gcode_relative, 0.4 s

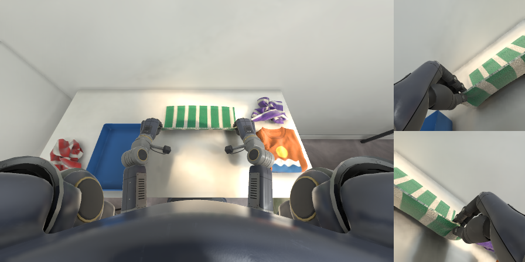R 426 -199 84, 47 2 -88, 88 4 47, 0, tips 13 39 125, 21 52 126, 4 53 127, -13 47 121, -28 49 109. L 427 190 83, 47 -3 -88, -88 6 -47, 0, tips 16 -41 125, 22 -52 126, 4 -49 126, -13 -47 122, -28 -49 109. Base. Head 0 62. Camera 96 0 666, 47 0 -88, 0 -100 0

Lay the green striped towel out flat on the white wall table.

T1 G91 G1 X-40.3 Y-0.1 Z-31.7 A0.1 B1.2 C-0.6 S0.2
T2 G91 G1 X-39.9 Y0.5 Z-31.9 A-0.1 B1.6 C0.7 S0.0
